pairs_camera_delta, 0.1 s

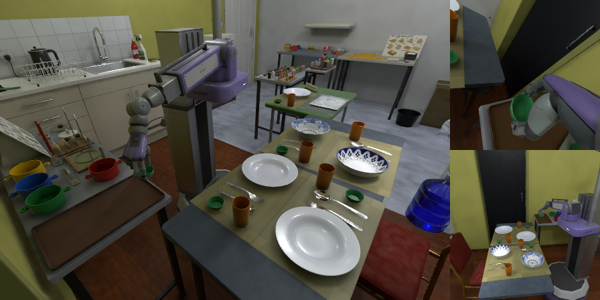R -288 79 802, 2 85 53, 1 53 -85, 49, tips 16 14 122, 24 79 123, 6 77 123, -8 29 65, -17 31 56. Base. Camera 609, -3 -85 -53

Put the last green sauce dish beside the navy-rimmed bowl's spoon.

position x=+70 y=-7 z=+9 rotation rx=-0.1 ry=-3.0 rz=-1.9 grip=-15 thumb thumb_x=+0 thumb_y=+15 thumb_z=-3 index index_x=-1 index_y=-7 index_z=-1 middle middle_x=+0 middle_y=-11 middle_z=-3 ring ring_x=+0 ring_y=+0 ring_z=-2 little little_x=+0 little_y=+0 little_z=+1 | base forward=+0 left=+0 turn_left=+0.0
